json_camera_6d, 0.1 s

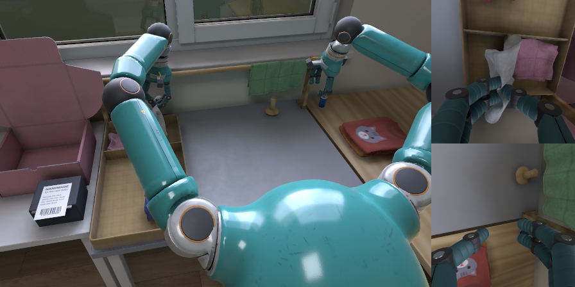R 351 -195 1019, -5 49 87, -17 -86 48, 39, tips 0 -29 146, 12 28 147, -12 27 147. L -205 -136 1015, -17 77 61, -96 0 -27, 0, tips 0 6 143, 12 -7 145, -12 -7 146. Base. Camera 721, 0 -76 -65
{"right": {"position": [0.351, -0.195, 1.019], "rotation": [-0.984, 0.123, -0.130, -0.171, -0.863, 0.476], "gripper": 0.039, "thumb": [0.000, -0.029, 0.146], "index": [0.012, 0.028, 0.147], "middle": [-0.012, 0.027, 0.147]}, "left": {"position": [-0.205, -0.136, 1.015], "rotation": [0.204, 0.636, -0.744, -0.964, -0.004, -0.267], "gripper": 0.000, "thumb": [0.000, 0.006, 0.143], "index": [0.012, -0.007, 0.145], "middle": [-0.012, -0.007, 0.146]}, "base": [0.000, 0.000, 0.000]}

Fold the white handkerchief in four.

{"right": {"position": [0.351, -0.195, 1.019], "rotation": [-0.984, 0.123, -0.130, -0.171, -0.863, 0.476], "gripper": 0.039, "thumb": [0.000, -0.029, 0.146], "index": [0.012, 0.028, 0.147], "middle": [-0.012, 0.028, 0.147]}, "left": {"position": [-0.169, -0.146, 1.015], "rotation": [0.203, 0.635, -0.746, -0.972, 0.038, -0.232], "gripper": 0.000, "thumb": [0.000, -0.002, 0.140], "index": [0.012, 0.000, 0.142], "middle": [-0.012, 0.001, 0.143]}, "base": [0.000, 0.000, 0.000]}
